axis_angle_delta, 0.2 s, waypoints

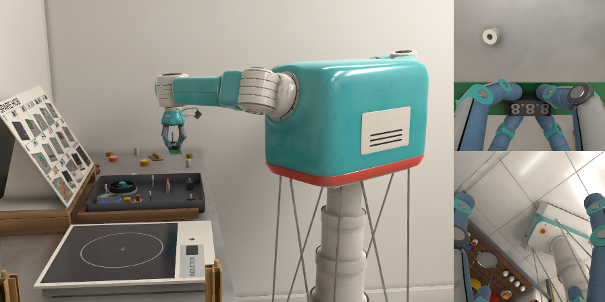R 392 -302 926, -1 1 -100, -93 37 1, 126, tips 0 -73 123, 72 0 123, 0 72 123, -72 0 123. L 609 204 899, 0 0 -100, -93 -36 0, 23, tips 0 19 123, 19 0 122, 0 -18 122, -18 0 122. Base. Camera -900 1040 1296, 79 -56 -24, -58 -82 0

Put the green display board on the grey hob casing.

right position: -0.1 0.0 0.0
left position: -0.1 0.0 0.1; gripper: 0.8; thumb: 0.0 -1.4 -0.7; index: -1.8 -0.2 -0.9; middle: 0.0 1.7 -0.9; ring: 1.7 -0.2 -0.8
base: 0.0 0.0 0.0
